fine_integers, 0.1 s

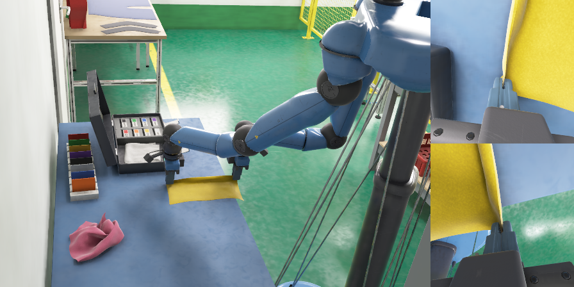R 435 -95 21, 11 -13 -99, 61 -78 17, 5. L 640 64 21, 10 -14 -98, -60 78 -18, 2. Base. Camera -99 1463 1102, 33 -80 -50, -91 -42 8
43516,-9545,2127,28167,9691,848,475,63968,6378,2077,-9904,29130,-2585,213,0,0,0

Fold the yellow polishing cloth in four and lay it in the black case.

43532,-9558,2098,28173,9675,834,2211,64002,6378,2088,-9905,29122,-2584,2212,-1,2,-2
